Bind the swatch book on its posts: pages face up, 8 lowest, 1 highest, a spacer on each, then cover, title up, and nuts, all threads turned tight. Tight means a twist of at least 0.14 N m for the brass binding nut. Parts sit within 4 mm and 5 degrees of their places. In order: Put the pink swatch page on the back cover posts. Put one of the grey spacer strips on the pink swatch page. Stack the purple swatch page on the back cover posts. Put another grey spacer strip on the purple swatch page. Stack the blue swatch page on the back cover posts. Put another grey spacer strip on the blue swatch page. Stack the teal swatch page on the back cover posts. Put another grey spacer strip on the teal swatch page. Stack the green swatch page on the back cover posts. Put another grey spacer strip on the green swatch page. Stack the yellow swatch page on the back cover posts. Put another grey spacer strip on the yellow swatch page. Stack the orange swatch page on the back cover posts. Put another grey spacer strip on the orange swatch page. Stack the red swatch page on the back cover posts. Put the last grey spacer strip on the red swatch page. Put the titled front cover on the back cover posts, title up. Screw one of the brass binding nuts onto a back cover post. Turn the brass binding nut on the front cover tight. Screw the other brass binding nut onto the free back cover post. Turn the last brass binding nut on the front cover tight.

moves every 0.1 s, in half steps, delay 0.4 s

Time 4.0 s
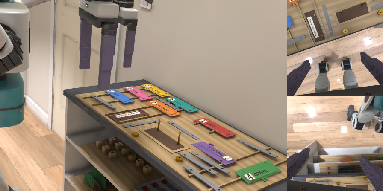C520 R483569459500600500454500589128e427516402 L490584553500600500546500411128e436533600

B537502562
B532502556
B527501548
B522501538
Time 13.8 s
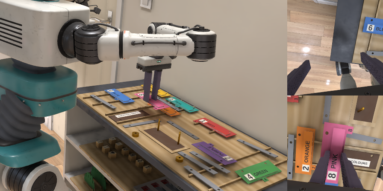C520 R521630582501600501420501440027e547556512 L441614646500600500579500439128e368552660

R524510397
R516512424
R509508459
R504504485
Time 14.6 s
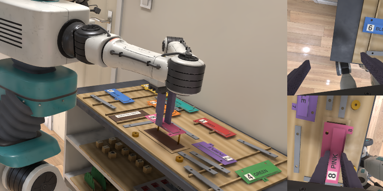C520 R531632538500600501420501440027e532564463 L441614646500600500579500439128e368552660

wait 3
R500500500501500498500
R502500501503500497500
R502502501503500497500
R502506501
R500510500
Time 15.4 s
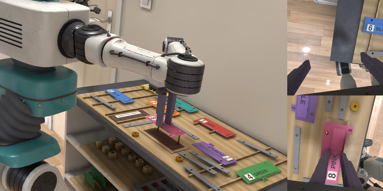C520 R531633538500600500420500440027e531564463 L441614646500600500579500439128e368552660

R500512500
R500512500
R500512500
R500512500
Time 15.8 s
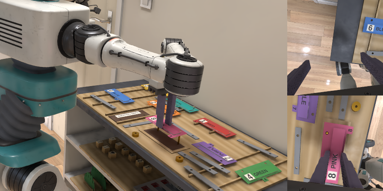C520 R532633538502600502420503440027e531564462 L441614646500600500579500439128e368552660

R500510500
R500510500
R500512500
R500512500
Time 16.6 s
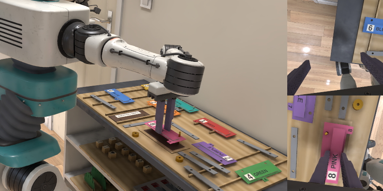C520 R532639538502600501420503440027e531564462 L441614646500600500579500439128e368552660

R500510500
R500510500
R500510500
R500512500
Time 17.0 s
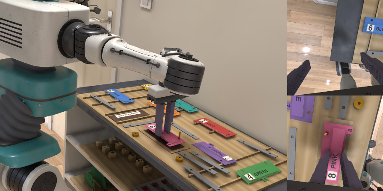C520 R532641538502600501420503440027e531564463 L441614646500600500579500439128e368552660

R500512500
R500510500
hold
hold
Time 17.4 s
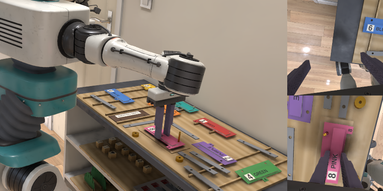C520 R532644538502600501420503440027e531564463 L441614646500600500579500439128e368552660

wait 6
R500500500500500500510
R500500500500500500508
hold
hold
hold
hold
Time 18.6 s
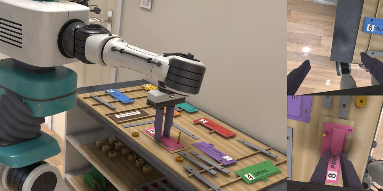C520 R532645538502600501420503440027e532564463 L441614646500600500579500439128e368552660

R500494500
R500482500
R497462503
R493438511
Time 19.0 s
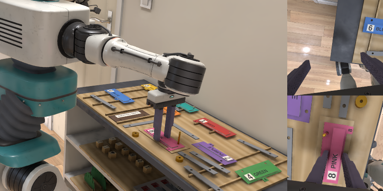C520 R532645538502600501420503440035e532564463 L441614646500600500579500439128e368552660

R482436530
R463456561500498500500
R449478582499496502500
R440492594499496502500
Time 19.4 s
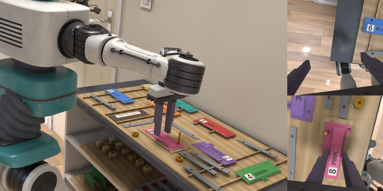C520 R531639539502600501420503440035e531564463 L441614646500600500579500439128e368552660

R433498596499496502500e548484637
R431500595e533480639
R427500594500496500500e520484642
R426500592499496502500e506494638
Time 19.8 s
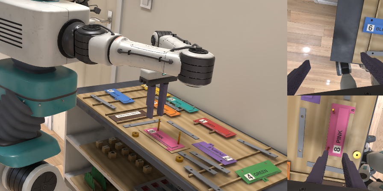C520 R522630553502600501421502439035e540562476 L441614646500600500579500439128e368552660

R422502591501496502500e494494631
R420504588501496502500e477498631
R417512585501496502500e467502624
R416524583501496502500
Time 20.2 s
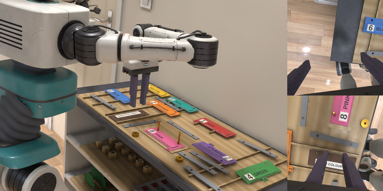C520 R507630574502600500423502437035e547559507 L441613646500600500579500439128e368553660

R420534576502496501500
R429538566502496501500
R448534546
R473522524
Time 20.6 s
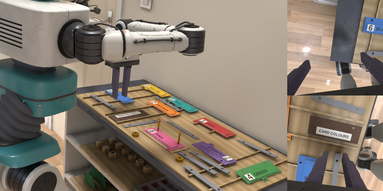C520 R489632593501600500424500435035e543558537 L441614646500600500579500439128e368552660

R492510508
hold
hold
R500500500
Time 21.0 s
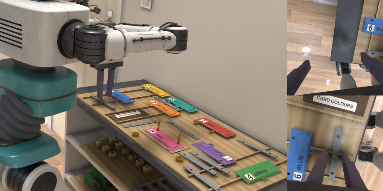C520 R475640605501600500425500433035e532563557 L441614646500600500579500439128e368552660

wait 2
R500506500
R500514500
R500518500
R500516500
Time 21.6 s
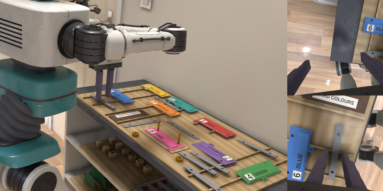C520 R474640605500600500425501433035e532563558 L441614646500600500579500439128e368552660

R500510500
R500506500
hold
hold
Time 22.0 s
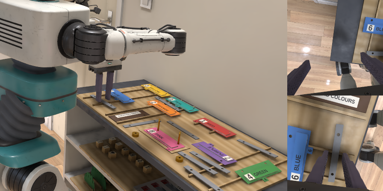C520 R474643605500600500425500433035e532565558 L441614646500600500579500439128e368552660

R500500500499498502500
hold
R500500500500500500500
hold
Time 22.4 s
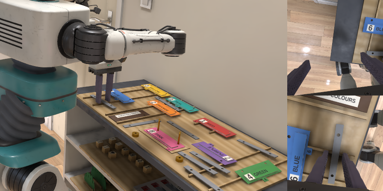C520 R474644605500600500425501433035e531566558 L441614646500600500579500439128e368552660

R500500500500500500477
hold
hold
hold
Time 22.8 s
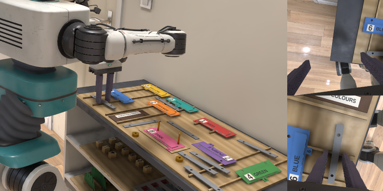C520 R474644605500600500426500433035e532566558 L441614646500600500579500439128e368552660

hold
hold
R500498500500500500492
R501488498
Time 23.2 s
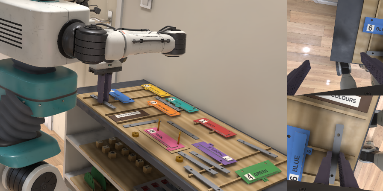C520 R474644605500600500426500433017e532566558 L441614646500600500579500439128e368552660

R506472493
R525450476500502500500
R548436453e536456441
R568448431500504500500
R580472416498504499500
R586490409498504499500
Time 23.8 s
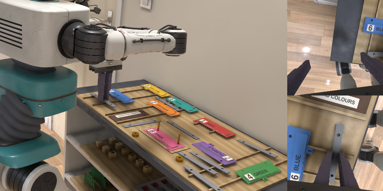C520 R475641605500600500426500433017e532564557 L441614646500600500579500439128e368552660

R588496410498504499500
R590500410498504499500
R590502410498504499500e505504356
R589502408498504499500e488500358
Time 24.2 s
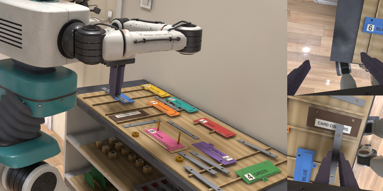C520 R489631591500600501424500435017e543558538 L441614646500600500579500439128e368552660

R588500410
R588502410498504499500
R588504412
R579510420499504498500e456508408
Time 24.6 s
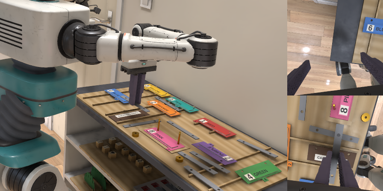C520 R508630571499600501422500437017e548560506 L441614646500600500579500439128e368552660

R565512435
R542510459498502499500
R519508482
hold
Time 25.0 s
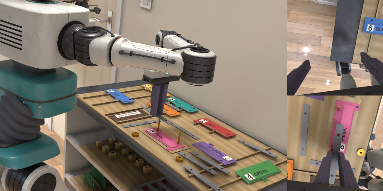C520 R528631551499600501421500439017e540563476 L441613646500600500579500439128e368553660

hold
hold
hold
hold
